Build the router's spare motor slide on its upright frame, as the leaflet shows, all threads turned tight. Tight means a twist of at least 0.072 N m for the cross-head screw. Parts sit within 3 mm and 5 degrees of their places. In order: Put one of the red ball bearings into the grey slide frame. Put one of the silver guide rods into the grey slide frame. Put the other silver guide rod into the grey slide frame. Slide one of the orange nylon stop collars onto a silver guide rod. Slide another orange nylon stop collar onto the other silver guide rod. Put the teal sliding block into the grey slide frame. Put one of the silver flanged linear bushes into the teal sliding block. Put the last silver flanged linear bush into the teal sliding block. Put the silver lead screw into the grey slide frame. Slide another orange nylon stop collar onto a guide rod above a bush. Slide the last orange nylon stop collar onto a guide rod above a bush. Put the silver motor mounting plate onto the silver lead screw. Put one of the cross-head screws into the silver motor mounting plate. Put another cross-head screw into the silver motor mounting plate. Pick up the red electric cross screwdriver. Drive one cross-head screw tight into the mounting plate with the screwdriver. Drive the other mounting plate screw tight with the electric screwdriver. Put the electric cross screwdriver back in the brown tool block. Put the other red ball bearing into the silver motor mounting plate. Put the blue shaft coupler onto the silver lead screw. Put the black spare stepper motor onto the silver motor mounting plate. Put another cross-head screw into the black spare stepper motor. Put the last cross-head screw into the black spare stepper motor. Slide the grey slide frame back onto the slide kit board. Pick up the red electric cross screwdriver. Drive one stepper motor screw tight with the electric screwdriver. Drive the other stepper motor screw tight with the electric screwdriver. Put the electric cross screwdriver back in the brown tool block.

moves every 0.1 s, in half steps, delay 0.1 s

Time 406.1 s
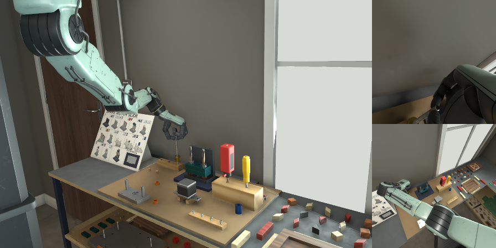C515 R482618620500600500600500501000t522542628i526565631m508552581r487548573e437546532

hold
Rm500500497r500501497
hold
R500494500m500501498r500501498
R500488500
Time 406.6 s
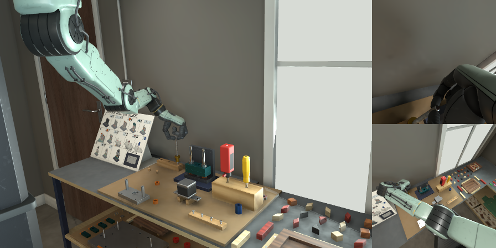C515 R482618620500600500600500501000t522542628i526565631m508553577r487550569e436546532

R500478500m500501499r500502499
R500470500
R500464497
R501466494
R500472480
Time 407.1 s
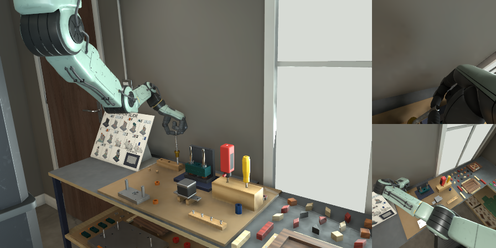C515 R482611620500600501600500501000t522542628i526565631m508554576r487552567e436548531

R499476463
R501480452499500498500
R499480443t503508497
R498482434499500498500
R501482429
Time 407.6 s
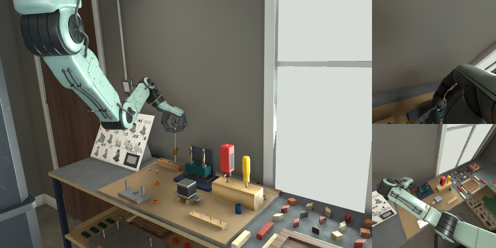C515 R482604606501600501600499501000t522542628i526565631m508554576r487552567e435563518

R508478421499502498500
R516472412498502497500
R534468416498500497500
R557464426498500497500
R577464446
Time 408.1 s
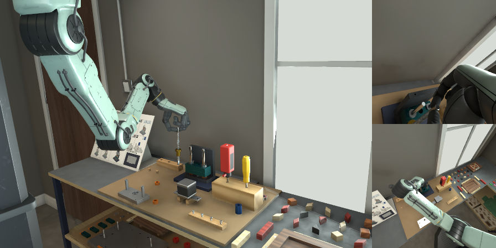C515 R490596584504600501600496501000t523542628i526565631m508554576r487552567e436575503

R589470465498500497500
R576490490
R546512515
R520520520500500497500
R506514511
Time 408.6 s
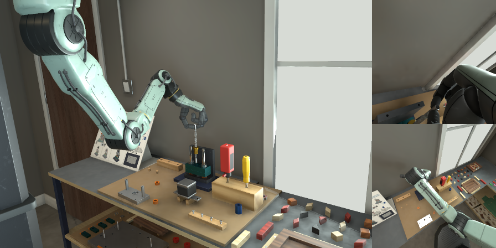C515 R506595582505600500600495501000t523542628i526565631m508554576r487552567e443573504

R500506503
hold
hold
R500508497
R499518496
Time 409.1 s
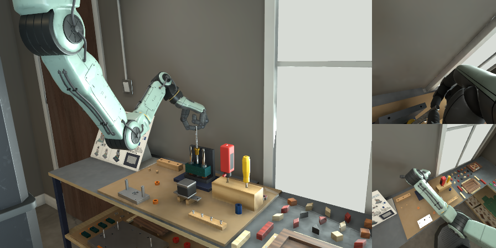C515 R507596583506600500600494501000t523542628i526565631m508554576r487552567e443573504

R499528496
R500530497
R500532497
R500532500
R500526500
